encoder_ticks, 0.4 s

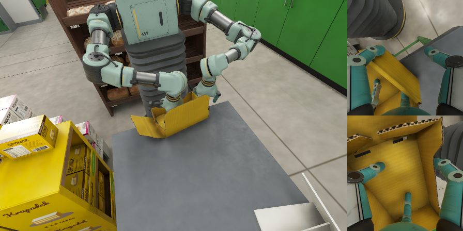R joints 83 12 -105 86 -114 99 81, 438 -36 24, -24 -10 -97, -77 62 12, 104, tips 0 -54 146, 58 32 146, -46 37 146. L joints 66 33 -78 102 -139 120 111, 424 144 33, -21 0 -98, 10 99 -2, 90, tips 0 53 147, 48 -26 146, -44 -25 145. Torso joints 362. Base. Camera 1012 -132 640, -67 13 -73, 29 95 -10
2994,2181,853,3024,747,3179,2966,104,0,-54,146,58,32,146,-46,37,146,2803,2419,1157,3208,464,3415,3307,90,0,53,147,48,-26,146,-44,-25,145,362,0,0,2048

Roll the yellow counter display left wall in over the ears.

2977,2178,847,2992,758,3181,2950,103,0,-59,147,51,30,146,-53,30,147,2804,2418,1148,3216,455,3423,3321,89,0,56,147,43,-41,145,-43,-2,145,362,0,0,2048
